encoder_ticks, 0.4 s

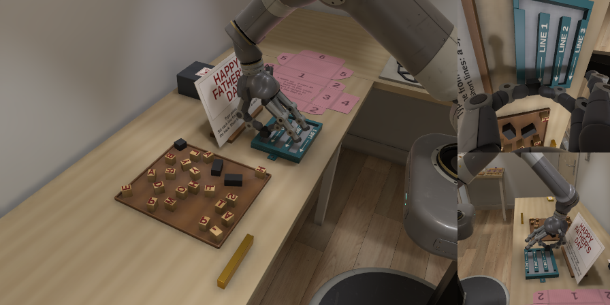R joints -14 47 -44 99 9 75 125, 521 -168 53, -27 4 -96, -95 14 27, 17, tips 0 -21 157, 30 106 171, 0 19 160, -30 105 171. Torso joints 693. Camera 294 713 697, 28 -73 -63, -93 -36 0
1891,2582,1545,3178,2148,2905,3472,17,0,-21,157,30,106,171,0,19,160,-30,105,171,693

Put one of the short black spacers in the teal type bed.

1898,2598,1552,3171,2154,2904,3471,2,0,-19,156,30,106,171,0,15,158,-30,106,171,694
